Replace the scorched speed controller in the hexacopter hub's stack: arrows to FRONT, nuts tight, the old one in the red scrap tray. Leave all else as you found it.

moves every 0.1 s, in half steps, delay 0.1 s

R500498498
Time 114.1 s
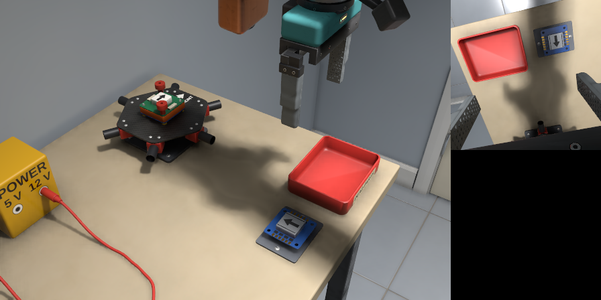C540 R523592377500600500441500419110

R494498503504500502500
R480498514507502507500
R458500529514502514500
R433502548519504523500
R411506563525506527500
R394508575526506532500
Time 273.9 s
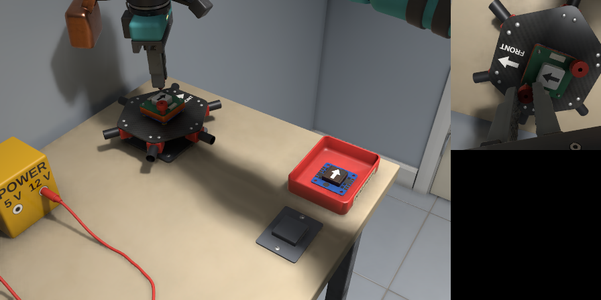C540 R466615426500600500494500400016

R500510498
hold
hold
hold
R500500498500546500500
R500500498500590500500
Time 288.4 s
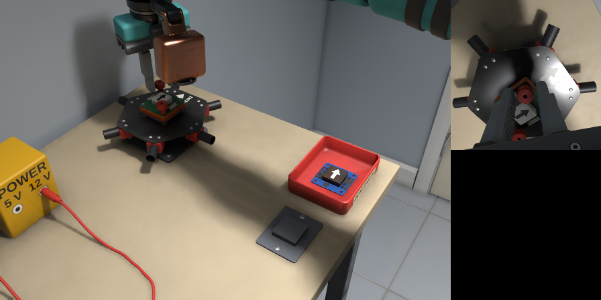C540 R466616426500600499585500553025

hold
hold
hold
hold
hold
R502496498500546500500
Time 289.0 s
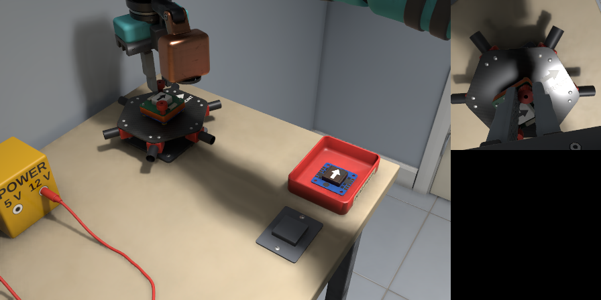C540 R466616426500600499584500555017

R502496498500592500500
R502496498500632500500
R502496498500648500500
R502496498500654500500
R502496498500656500500
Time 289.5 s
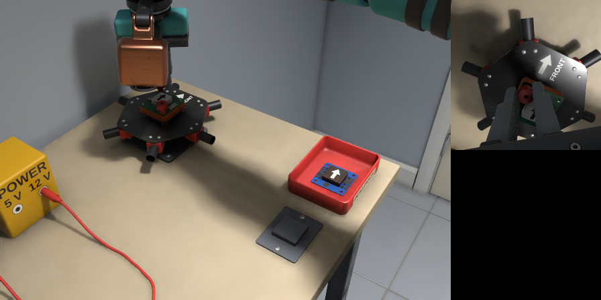C540 R466616426500600499598500482017

R502496498500656500500
R502496498500656500500
R500496498500656500500
R500496498500658500500
R500496498500658500500
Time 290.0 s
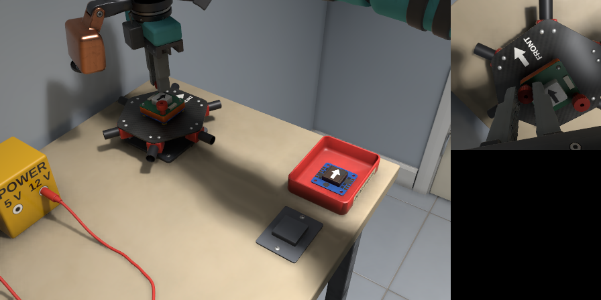C540 R466616426499600500535500406017

R500496500500658500500
R500496500500656500500
R500496500500656500500
R500496500500656500500
R500496500500658500500
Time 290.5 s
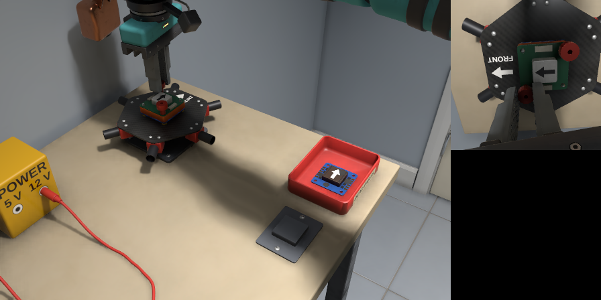C540 R466616426500600500437500422017

R502496500500658500500
R502496500500658500500
R502496500500656500500
R502496500500656500500
R502496500500656498500
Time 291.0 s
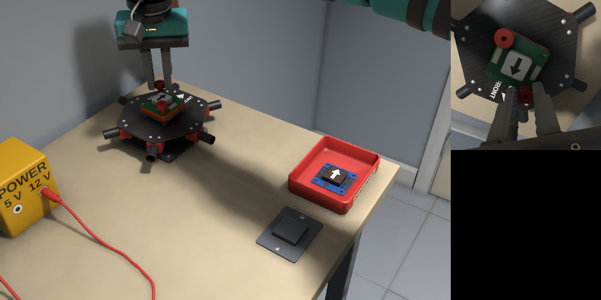C540 R466616426500600500401500514017

R502496500500658498500
R502496500500658498500
R502496500500658498500
R502496500500656498500
R502496500500656500500
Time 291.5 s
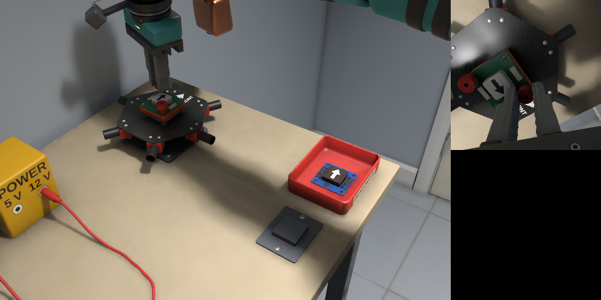C540 R466616426500600500462500593017

R502496500500656500500
R502496500500650500500
R502496500500612500500
hold
R502496498500528500500
